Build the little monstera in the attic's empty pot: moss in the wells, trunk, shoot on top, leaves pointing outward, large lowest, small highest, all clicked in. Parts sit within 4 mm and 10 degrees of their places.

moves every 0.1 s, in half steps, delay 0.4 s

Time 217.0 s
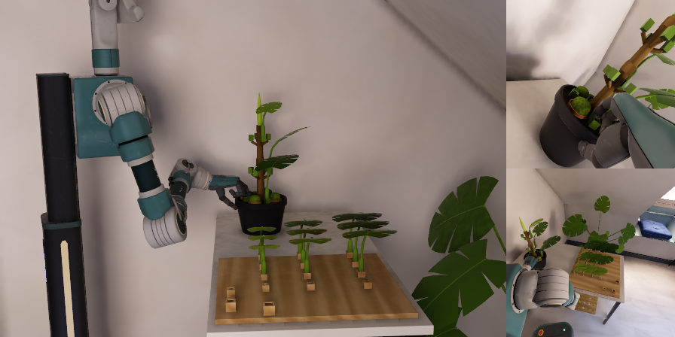C511 R488624752547587516582450529019t516528623i516580624m506544569r490540561l479539556e440617657

R513476464506464496500m500500497l500501498
R519476466505462498500
R522476470503462497500m500501498r499501499l500501499
R526478471503462497500
R529480472505462498500
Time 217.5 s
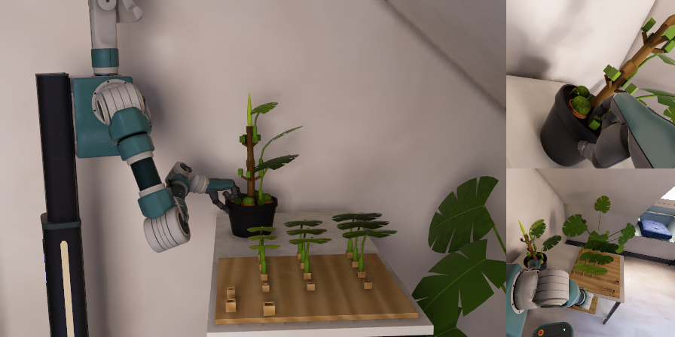C511 R483624742541587527572451549019t516528623i515580624m506544565r491541557l479540553e444613637

R532482476505464498500i510443472r500502499l500501499
R534482478503464497500
R535484481503462497500
R538486484503462499500
R539486487504462499500
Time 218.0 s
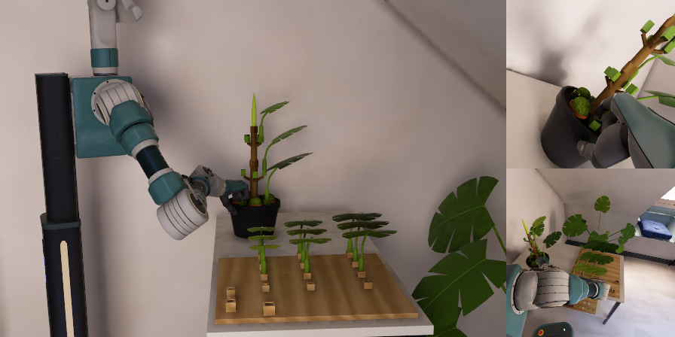C511 R489623735529587539552451570019t518528623i515578623m506545562r490542556l478541551e457598617

R540486489504464499500
R541488492503466499500
R542486496503466499500
R545488499503466499500e573388546
R546488502503464499500e562404557
